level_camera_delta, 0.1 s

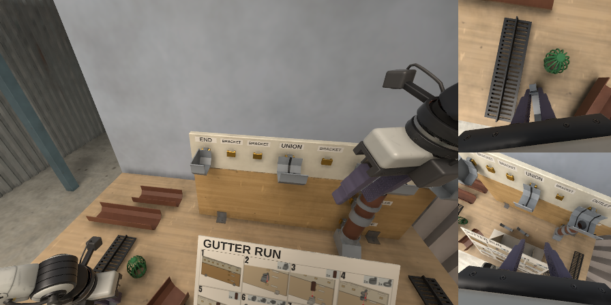R 242 263 255, -3 94 34, 99 0 10, 52. L -336 642 218, -3 98 20, 99 0 17, 19. Base. Camera 659, 0 54 84, 100 0 0

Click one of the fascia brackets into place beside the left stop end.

R500500500 L500500500500500501481 B500500500
